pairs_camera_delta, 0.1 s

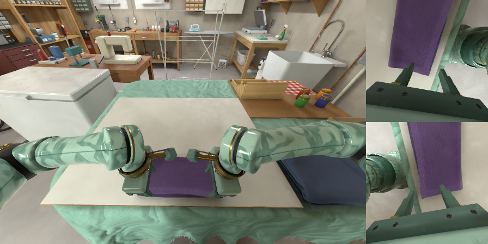R 88 187 391, -13 66 74, -2 -74 67, 62. L -103 185 394, 6 67 74, 1 74 -67, 62. Base. Head 0 42. Camera 1300, 0 -74 -67

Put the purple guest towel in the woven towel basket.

R: position x=-1 y=+3 z=+3 | L: position x=+2 y=+2 z=+2 rotation rx=+0.0 ry=-0.2 rz=+0.2 | base forward=+0 left=+0 turn_left=+0.0
